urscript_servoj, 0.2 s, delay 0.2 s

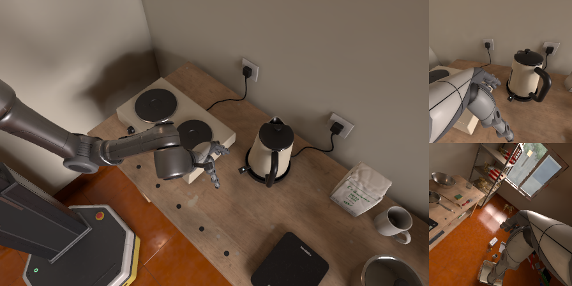R joints 113 34 -71 67 -100 87 -122, 672 56 1481, 0 0 -100, 100 0 0, 104, tips 9 -10 133, 25 112 135, 7 113 135, -11 113 131. L joints 5 12 39 113 154 95 -91, 464 618 1002, 45 23 -86, 56 -83 7, 104, tips 9 10 133, 25 -113 135, 7 -113 135, -12 -113 132. Torso joints 926. Camera 723 327 1790, -37 37 -85, 73 69 -1
servoj([1.9748, 0.5876, -1.2390, 1.1775, -1.7438, 1.5257, -2.1255]) # right
rq_move(0) # right
set_thumb([0.009, -0.010, 0.133]) # right
set_index([0.025, 0.112, 0.135]) # right
set_middle([0.007, 0.113, 0.135]) # right
set_ring([-0.011, 0.113, 0.131]) # right
servoj([0.0928, 0.2162, 0.6782, 1.9698, 2.6926, 1.6503, -1.5846]) # left
rq_move(0) # left
set_thumb([0.009, 0.010, 0.133]) # left
set_index([0.025, -0.113, 0.135]) # left
set_middle([0.007, -0.113, 0.135]) # left
set_ring([-0.012, -0.113, 0.132]) # left
set_torso([0.926])

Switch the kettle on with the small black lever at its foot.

servoj([1.9748, 0.5888, -1.2389, 1.1797, -1.7443, 1.5253, -2.1242]) # right
servoj([0.0939, 0.2174, 0.6774, 1.9756, 2.6927, 1.6603, -1.5897]) # left
set_index([0.025, -0.112, 0.134]) # left
